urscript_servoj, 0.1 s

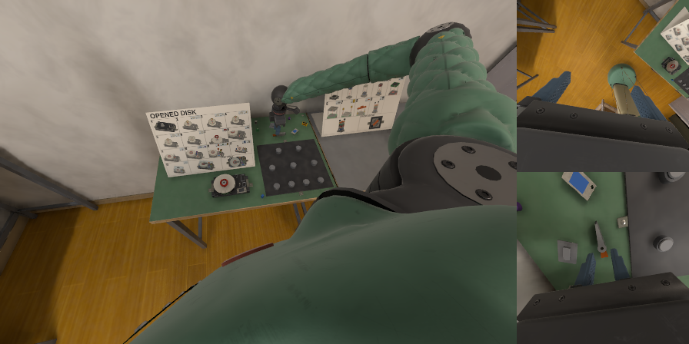R joints 82 66 -116 99 -100 58 149, 680 -499 42, 0 0 -100, -92 38 0, 29. L joints 160 78 -133 118 113 -106 38, 548 498 642, 0 0 -100, 0 -100 0, 110. Torso joints 870. Base. Head -32 58. Camera 120 -36 770, 45 -28 -85, -52 -85 0
servoj([1.4379, 1.1519, -2.0307, 1.7364, -1.7419, 1.0042, 2.6076]) # right
rq_move(188) # right
servoj([2.7849, 1.3554, -2.3270, 2.0570, 1.9709, -1.8542, 0.6677]) # left
rq_move(0) # left
set_torso([0.870])
set_base([0.000, 0.000, 0.0000])
set_head([-0.5507, 1.0083])

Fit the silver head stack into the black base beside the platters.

servoj([1.4354, 1.1515, -2.0309, 1.7348, -1.7429, 1.0018, 2.6072]) # right
set_base([0.000, 0.000, 0.0001])
set_head([-0.5481, 1.0068])
